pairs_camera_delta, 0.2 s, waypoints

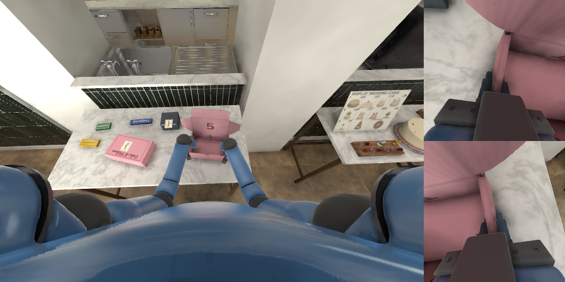R 102 50 945, 4 13 99, 99 10 -6, 14. L -137 28 958, 4 13 99, 99 9 -5, 14. Base. Head 0 60. Camera 866, 0 -50 -87

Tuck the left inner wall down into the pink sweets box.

R: position x=+1 y=-2 z=+1 rotation rx=+0.9 ry=+0.0 rz=+0.0 grip=+16 | L: position x=+2 y=-1 z=+0 rotation rx=+0.5 ry=+0.5 rz=+0.2 grip=+15 | base forward=+0 left=+0 turn_left=+0.0 | head pan=-0.2 tilt=+0.0
